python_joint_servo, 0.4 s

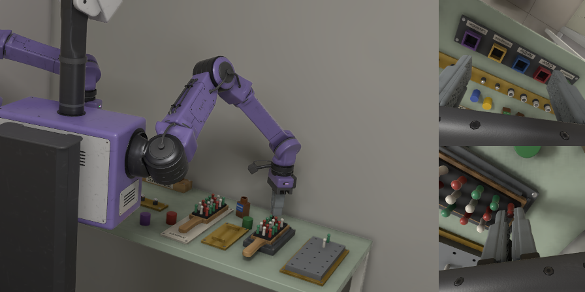R joints 131 2 -33 94 47 -53 25, 489 -456 72, 1 0 -100, 86 52 0, 9. L joints 144 44 61 130 99 92 -127, 337 121 232, 0 0 -100, -13 99 0, 94. Torso joints 768. Base. Camera -1308 -761 847, 92 26 -31, 30 -95 10
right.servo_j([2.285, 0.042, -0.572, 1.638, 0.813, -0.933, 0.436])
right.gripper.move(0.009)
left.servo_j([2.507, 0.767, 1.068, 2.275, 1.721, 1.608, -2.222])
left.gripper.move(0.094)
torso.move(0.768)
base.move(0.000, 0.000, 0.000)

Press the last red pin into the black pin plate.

right.servo_j([2.277, 0.046, -0.567, 1.636, 0.813, -0.928, 0.434])
right.gripper.move(0.000)
left.servo_j([2.505, 0.762, 1.068, 2.270, 1.722, 1.609, -2.224])
